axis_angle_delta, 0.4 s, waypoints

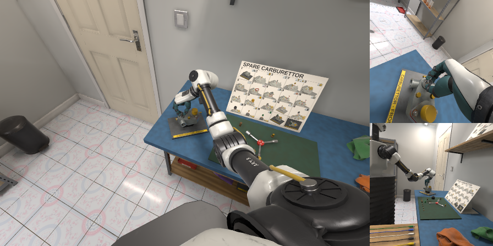R 579 -268 119, 2 4 -100, 51 86 5, 10, tips 15 33 125, 24 58 126, 6 58 125, -10 41 61, -21 40 55. Base. Head -26 49. Camera 69 -38 694, 58 -28 -76, -43 -90 0

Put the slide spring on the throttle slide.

position: 0.0 0.0 0.0; rotation: 0.30 -0.96 -0.01 0.8; gripper: 1.0; thumb: 0.0 -0.1 0.0; index: 0.0 0.1 0.0; middle: 0.0 0.1 0.0; ring: 0.0 -0.1 0.0; little: 0.0 0.0 0.0
base: 0.0 0.0 0.1
head: 0.1 0.0
